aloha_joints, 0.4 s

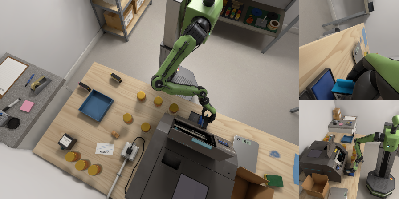R joints -28 57 123 -57 18, 397 -427 75, 16 -61 -77, 97 26 0, 21, tips 16 28 124, 21 64 125, 5 64 125, -12 64 121. Torso joints 685. Base. Camera 223 -850 1172, -21 28 -94, 84 54 -2
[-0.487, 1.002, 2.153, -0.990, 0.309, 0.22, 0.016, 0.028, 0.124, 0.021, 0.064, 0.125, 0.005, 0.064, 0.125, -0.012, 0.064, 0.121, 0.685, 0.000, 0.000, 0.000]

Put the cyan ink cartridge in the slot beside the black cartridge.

[-0.485, 0.997, 2.100, -1.008, 0.319, 0.06, 0.016, 0.058, 0.112, 0.020, 0.048, 0.119, 0.005, 0.056, 0.122, -0.012, 0.058, 0.119, 0.685, 0.000, 0.000, 0.000]
